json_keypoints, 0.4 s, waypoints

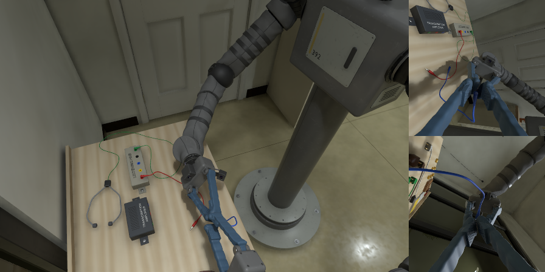R 595 205 181, 17 96 23, -69 -5 73, 1. L 604 230 191, -8 -93 -37, -45 -30 84, 18. Camera 723 413 784, -28 -56 -78, -89 45 0
{"right": {"points": [574.3, 90.3, 154.2, 601.8, 206.0, 173.6, 587.3, 204.9, 189.0]}, "left": {"points": [613.7, 341.2, 235.4, 595.4, 224.5, 207.0, 612.5, 235.7, 175.1]}}

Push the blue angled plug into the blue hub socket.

{"right": {"points": [574.4, 90.1, 154.0, 601.6, 205.7, 173.8, 587.8, 204.7, 188.3]}, "left": {"points": [613.7, 341.2, 235.3, 599.4, 227.1, 199.3, 608.4, 233.1, 182.5]}}
